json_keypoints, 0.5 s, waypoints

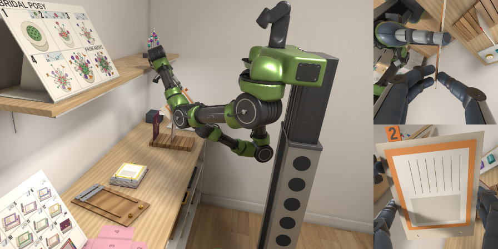R 462 -291 315, 61 -79 -4, -52 -37 -77, 126, tips 0 -73 145, 12 72 146, -12 72 146. L 466 -291 414, -55 -27 -79, 56 -82 -11, 3, tips 0 11 145, 12 -9 147, -12 -9 146. Base. Camera 155 1094 760, 17 -92 -36, -98 -20 6
{"right": {"points": [388.5, -196.5, 319.3, 500.6, -264.0, 370.6, 424.0, -318.1, 258.5], "thumb": [0.0, -73.0, 145.0], "index": [11.5, 71.7, 145.9], "middle": [-11.5, 72.0, 146.0]}, "left": {"points": [531.8, -258.7, 509.2, 472.5, -300.8, 413.1, 459.5, -281.9, 415.6], "thumb": [0.0, 10.7, 145.2], "index": [11.5, -9.4, 146.7], "middle": [-11.5, -9.4, 146.1]}, "base": [0.0, 0.0, 0.000]}

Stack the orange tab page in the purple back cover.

{"right": {"points": [388.3, -196.5, 319.2, 496.9, -266.3, 365.8, 427.6, -315.6, 263.6], "thumb": [0.0, -63.6, 148.2], "index": [11.5, 65.3, 147.8], "middle": [-11.5, 64.4, 148.5]}, "left": {"points": [536.3, -255.7, 514.9, 496.4, -326.1, 414.9, 444.5, -250.6, 425.1], "thumb": [0.0, 48.3, 145.3], "index": [11.5, -47.2, 146.7], "middle": [-11.5, -47.4, 146.1]}, "base": [0.0, -0.1, 0.000]}
